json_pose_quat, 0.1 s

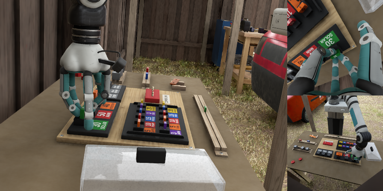R 704 313 915, 0 0 -100, 100 -4 0, 9, tips 0 -12 146, 89 -29 145, 7 11 147, -7 11 148, -89 -29 145. Base. Camera 592 1028 1153, -3 -96 -26, -100 0 8
{"arm": {"position": [0.704, 0.313, 0.915], "rotation": [0.001, 0.720, 0.694, -0.001], "gripper": 0.009, "thumb": [0.000, -0.012, 0.146], "index": [0.089, -0.029, 0.145], "middle": [0.007, 0.011, 0.147], "ring": [-0.007, 0.011, 0.148], "little": [-0.089, -0.029, 0.145]}, "base": [0.000, 0.000, 0.000]}

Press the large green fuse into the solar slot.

{"arm": {"position": [0.704, 0.312, 0.917], "gripper": 0.010, "thumb": [0.000, -0.014, 0.145], "index": [0.090, -0.029, 0.144], "middle": [0.008, 0.012, 0.146], "ring": [-0.008, 0.012, 0.147], "little": [-0.090, -0.029, 0.144]}}
